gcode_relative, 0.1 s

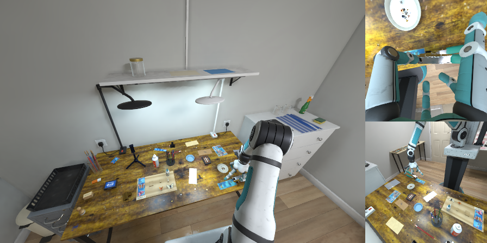R 479 -334 115, 1 -5 -100, -88 -47 2, 60, tips 0 -38 140, 110 -36 132, 22 31 140, -22 30 140, -109 -35 133. Base. Camera 29 168 943, 82 -15 -56, -18 -98 0

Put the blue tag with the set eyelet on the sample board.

G91 G1 X0.1 Y16.8 Z-13.3 A-0.1 B-0.4 C-6.7 S60.1
